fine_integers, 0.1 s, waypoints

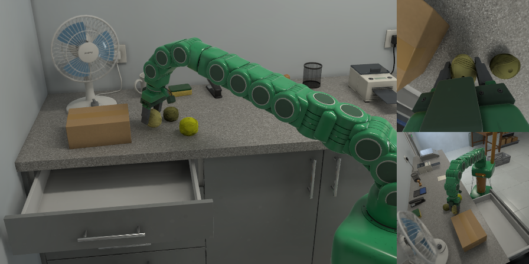R 956 80 957, 26 2 -96, 9 -100 0, 55. Camera -233 1212 1716, 57 -68 -45, -77 -63 -3
95559,7984,95659,-30978,-1365,-4149,5498

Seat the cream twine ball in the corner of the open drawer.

93954,8995,99059,-30974,-1364,-4149,4941
